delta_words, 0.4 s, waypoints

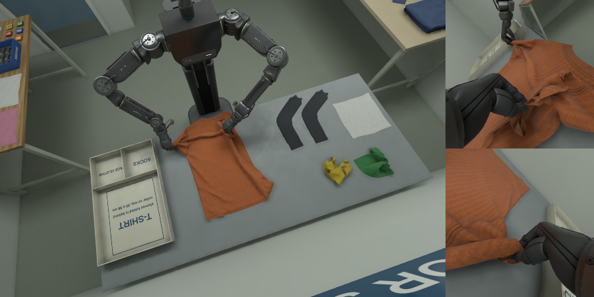R -397 1145 449, 0 100 0, 31 0 -95, 0, tips 12 32 106, 18 44 106, 3 42 107, -11 38 102, -23 40 92. L -46 1116 544, 0 100 0, 88 1 48, 0, tips 13 -33 105, 18 -42 106, 3 -38 105, -11 -38 103, -24 -40 92. Base. Camera 1187, -6 93 35, 100 7 0

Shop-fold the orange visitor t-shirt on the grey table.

R right 1 tipaway 0t507546468i497474485m502483490r500501500l500500500 L right 142 up 15 away 31 ccw 13t507458471i496527484m502512491r500500500l500499500
